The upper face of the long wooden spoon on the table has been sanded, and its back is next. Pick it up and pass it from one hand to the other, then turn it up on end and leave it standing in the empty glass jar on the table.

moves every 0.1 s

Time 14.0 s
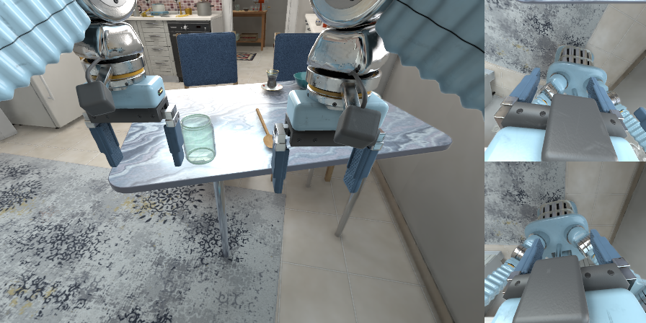C538 R524557308500600500600500499094e568537257 L459556324500600500600500499094e422537263

R498500499 L499501499
hold
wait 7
R499501507502500500460
R498502516503500500460
R497503533506499500460
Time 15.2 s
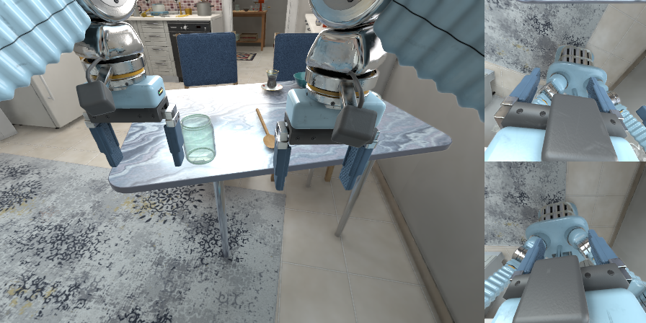C538 R524557311500600502600501499080e567537259 L459556324500600500600500499094e422537263

R496505546508498500470
R496506556510498500500
R496507560511499501500
R495507561512499501500
R496508562512498501500
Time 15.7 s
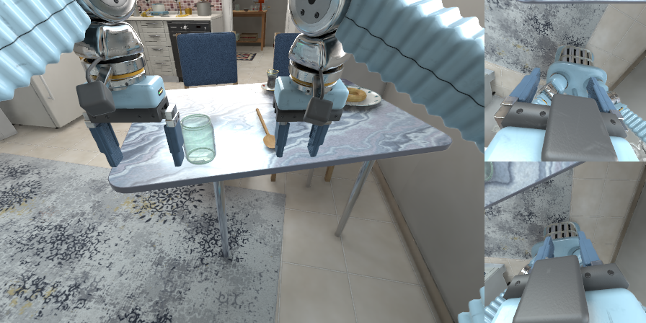C538 R523560337498599517600501501050e563538271 L459556324500600500600500499094e422537263

R496509562512498500500
R496509562512498500500
R495509562512498501500
R495509561512498501500
R496510561512498501500
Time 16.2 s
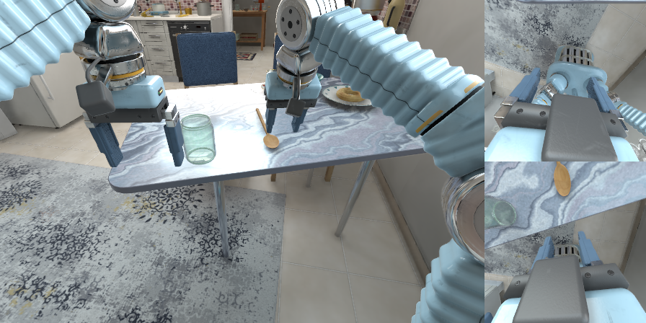C538 R521564367497594534600501505050e558543285 L459556324500600500600500499094e422537263

R495510561512498501500
R496511561512499501500
R495511562512499500500
R496512562512498500500
R495513561512498501500
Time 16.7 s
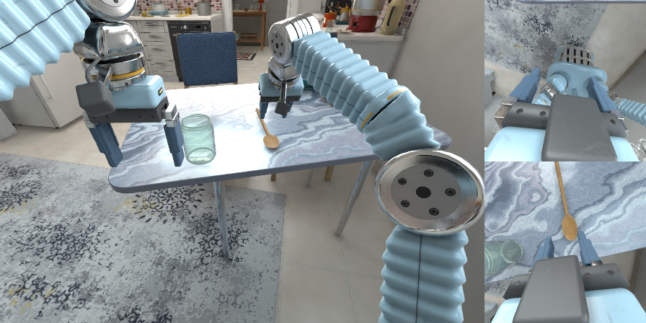C538 R520569397495586551600501508050e552551301 L459556324500600500600500499094e422537263

R496514560512498501500
R495514559512498501500
R496514554511498501500
R496514547510499501500
R497511534508500500500
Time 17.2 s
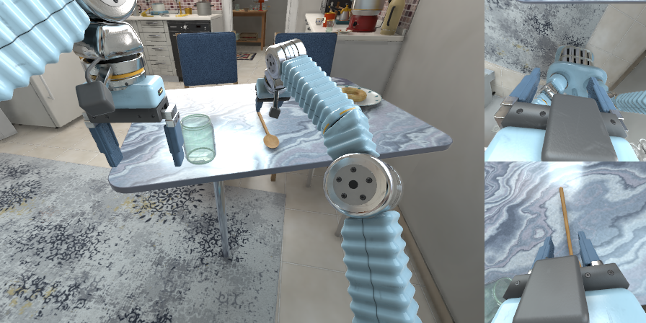C538 R519577423492576564599501511050e543564315 L459556324500600500600500499094e422537262

R498507522506500500500
R498502511
hold
hold
hold
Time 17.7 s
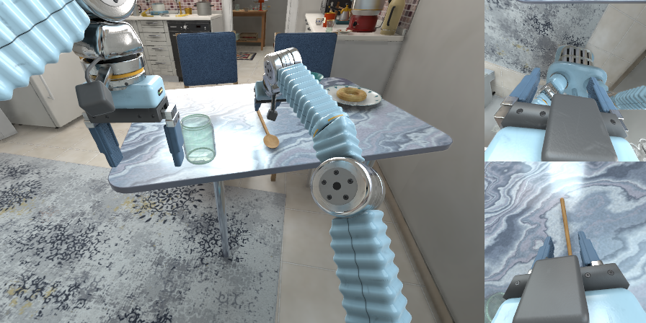C538 R519579429492573568599500511050e541568318 L459556324500600500600500499094e422537262

hold
hold
hold
R498499500
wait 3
R498506504
R498514508
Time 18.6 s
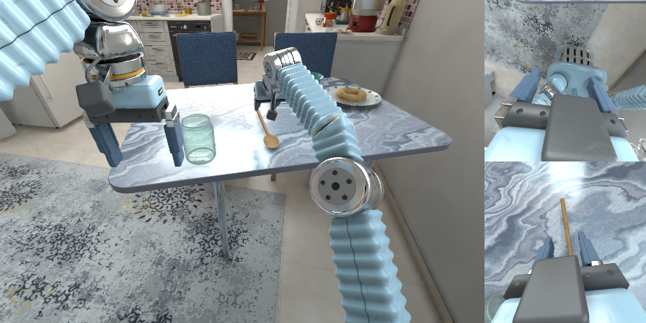C538 R518579429492573568599500511050e540568319 L459556324500600500600500499094e422537263

R498525514
R498531515499500500500
R498531514
R499527510499500500460
R499519505500500500460
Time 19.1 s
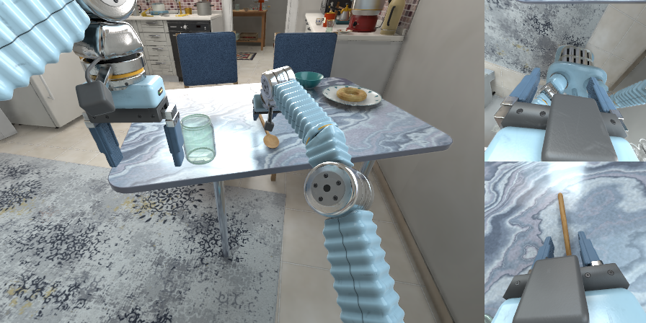C538 R518592435492574567599500511046e540574323 L459556324500600500600500499094e422537262

R499512502500500499460
R499505500500500499469
hold
R499502500
hold
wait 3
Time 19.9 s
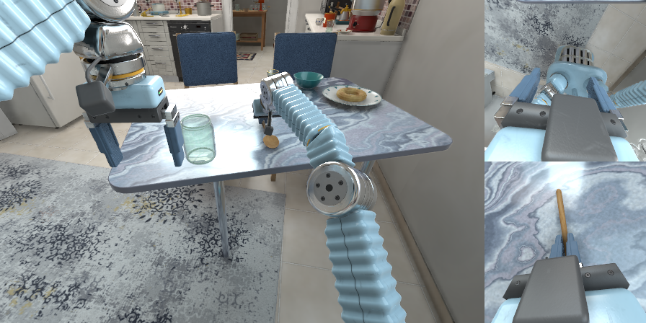C538 R518595436493574567599500511010e541574323 L459556324500600500600500499094e422537263

R499495497 L500501502500500498460
R500487493 L502500506499499495460
R501471486 L505499513499498490460
R502459480 L508498518498497486465
R501449475501500501500 L509498522498496484500
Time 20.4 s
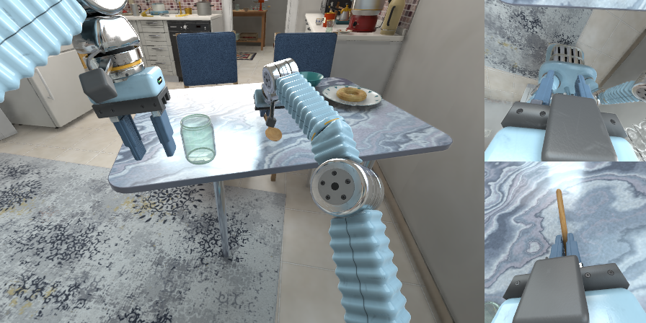C538 R519583430493574567599500511010e541570320 L462555330514599498599486502038e423538266

R501448472501500502500e513480485 L510497524497496483500
R501448469500500504500e514480483 L510496525497496482500
R501450467500500506500e514480483 L509496525497496482500
R499450465499500508500e514480481 L508496525497496482500
R498451463499500509500e514481481 L509496526498496482500
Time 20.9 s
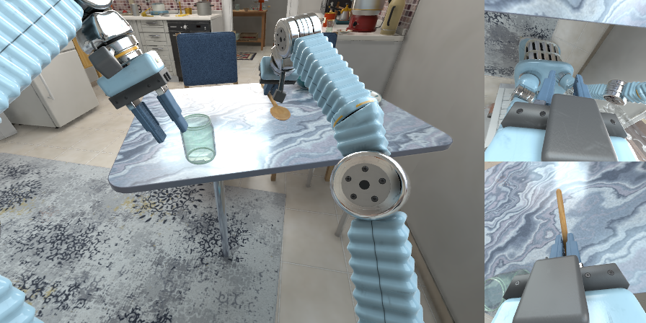C538 R519558415486572568599509511010e544559311 L467553342542590494590458510038e426540276

R496452462498499511500e513483481 L509495526498496481500
R494454459498499513500e514484480 L509495526497496481500
R489457457497499515500e514485480 L509495525497496482500
R485461457495500516500e513487482 L510496526497496482500
R479471461493499517500e511490487 L510495525497496482500
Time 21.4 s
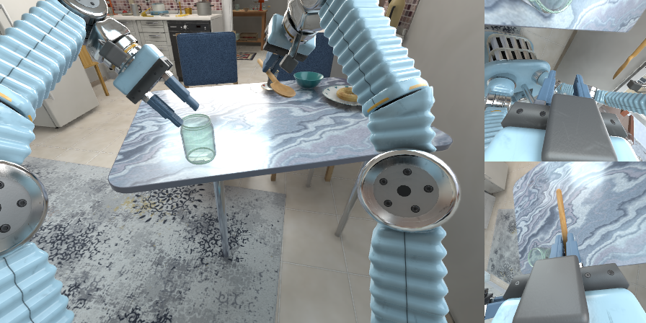C538 R515537395469570564594532511010e547551302 L472550355568573493573434519038e426544286

R475482467490499518500 L510495525497496482500
R471497477488498517500 L511495525497496482500
R468509487486498516500 L512495525498496482500
R464524500485497515500 L513496525498495482500
R464533508485498514500 L514496523497495482500
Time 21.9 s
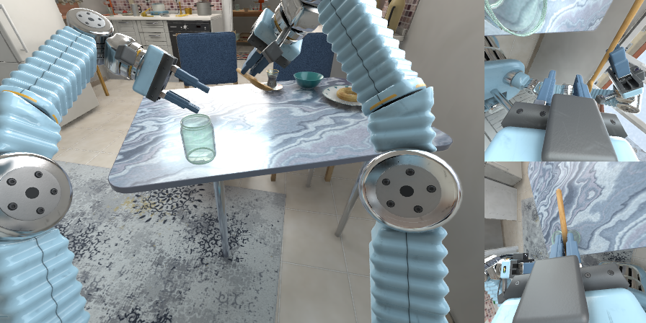C538 R500540388448570548581558503010e547551302 L479547368587550496549417527038e426548295

R467537513488498513500 L513497521497496483500
R472534513491499511500 L512497517498497485500
R481526511494499508500 L509498512499498489500
R488517507497500505500 L506499507499498493500
R494509503499500502500
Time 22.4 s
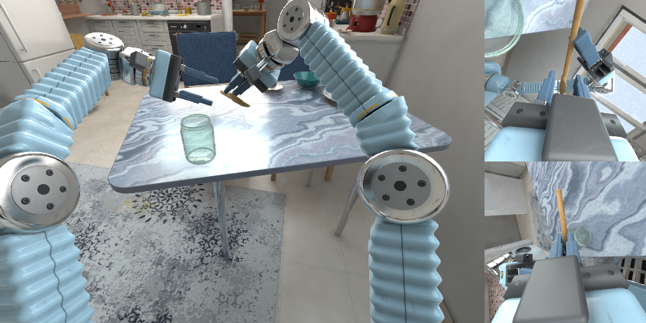C538 R491553393437567539572569497010e550555307 L484546374595532498531410532038e425551299

hold
hold
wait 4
L498502498
hold
hold
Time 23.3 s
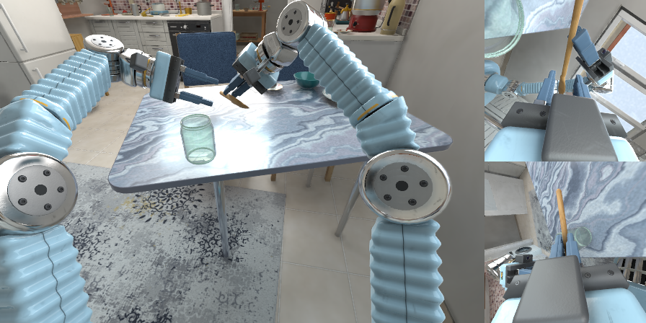C538 R490554393437567539572569497010e551555307 L484546374595532498531410532038e425551298

hold
L504502499
L510505499
L518508498
L523510498
L524510498
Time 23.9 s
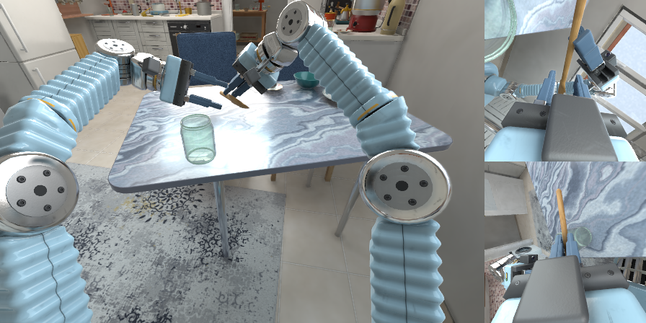C538 R490554393437567539572569497010e551555307 L490548374595532498531410532038e426550297

L521509499500500500462
L514506499
L508504499
L503502499
hold
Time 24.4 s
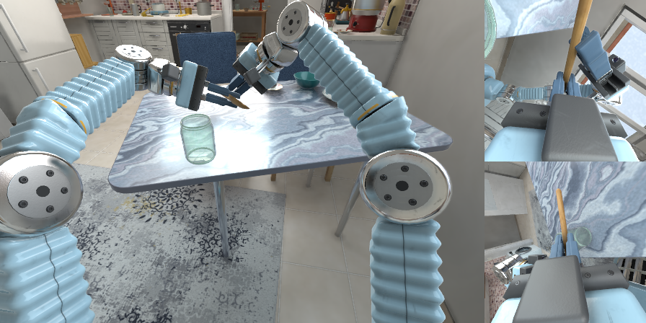C538 R490554393437567539572569497010e551555307 L497551374595532498531410532010e428549297

hold
hold
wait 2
R498500500500500500522
hold
hold
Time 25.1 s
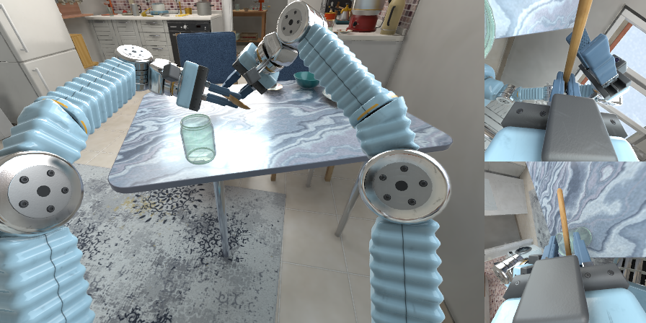C538 R490554393437567539572569497032e551556307 L497551374595532498531410532010e428549297

hold
R501497499500500500540
R506492500500500500540
R514483495501501501540 L499498498499499499500
R522475488501501501534 L498493497497499499500
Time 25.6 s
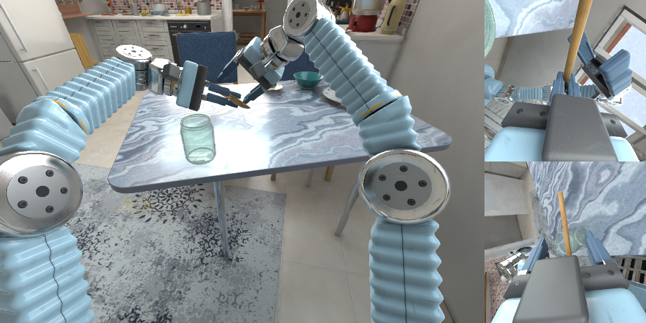C538 R494549392437566540571570497082e551555307 L497550374595532498530411533010e428549297

R530467478502501501500 L498484494493498498500
R534465472502501501500 L498475493489496496500
R535464468502501501500 L498468492485494494500
R534465466502501501500 L496464493483494494500
R532466466502501501500 L495464494482494494500
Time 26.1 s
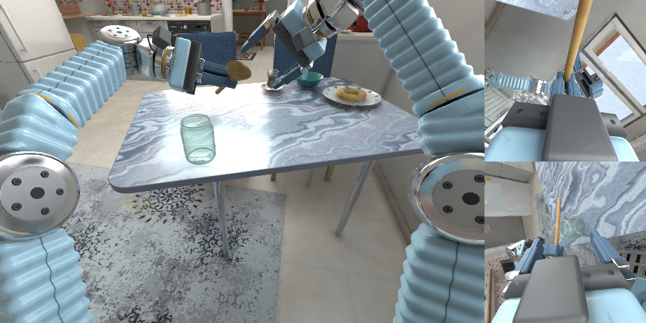C538 R511532378436563544570572498094e560548296 L496536371597525499521419554010e428548296

R530466464502501501500 L494465496482494494500
R526464462502501501500 L493467497482493493500
R520462460503502501500 L491470499482493493500
R511463461503502502500 L490472500482493494500
R501466463 L490475502482494494500
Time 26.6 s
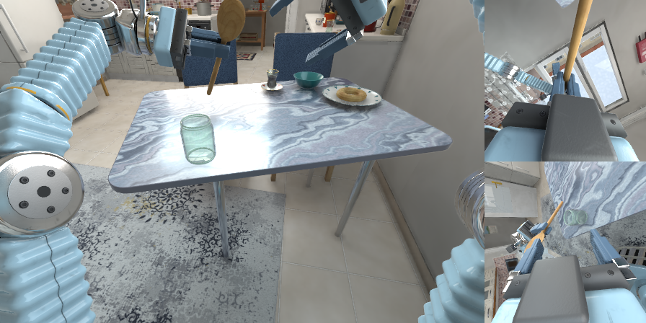C538 R521515359436559548568574500094e564543283 L493521371599516504507438578010e428549297

R494473472501501501500 L489479503482494494500
R491481482 L487483505481493493500
R492490490 L486486505482493493500
L486491507482493494500
R498499499500500500500 L486496508483494494500
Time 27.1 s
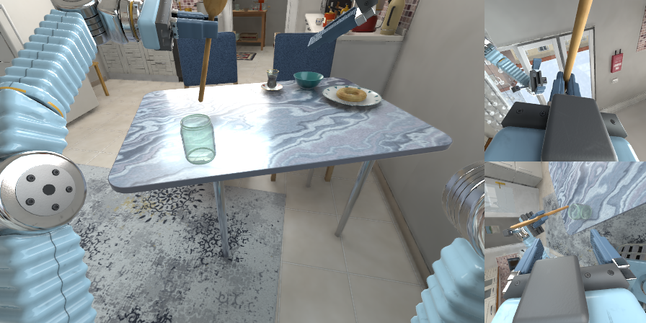C538 R519508352436559549567574500094e559541282 L487513374599509511493465593010e428550299

L487501509484494495500
L489503507488495496500
L492503505492497497500
L495503502496498498500
L497503501
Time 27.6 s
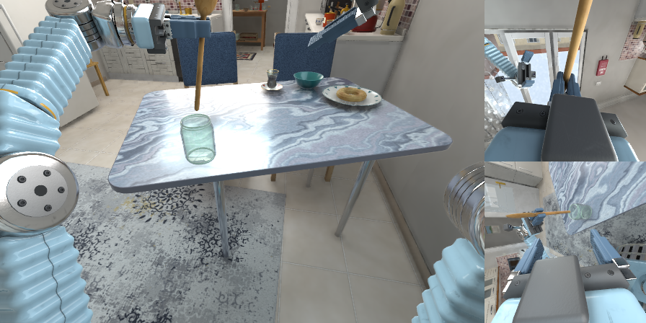C538 R519508352436558549567574500094e560541282 L484514377599506516485481597010e426550297

L498501499499500500500
L499501499
hold
R498499500
hold
